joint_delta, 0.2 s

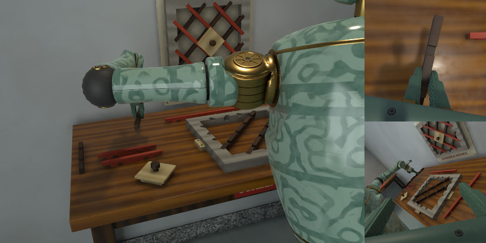R joints 20 51 49 118 -81 110 -42, 382 -349 329, 34 93 -15, 84 -37 -39, 110. L joints 127 91 -114 100 -118 80 -11, 502 542 83, 34 2 -94, 4 -100 -1, 13. Torso joints 181. Base. Camera -542 371 484, 92 2 -38, 0 -100 -5

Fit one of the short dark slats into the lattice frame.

L479488511586493489539487 B500500500
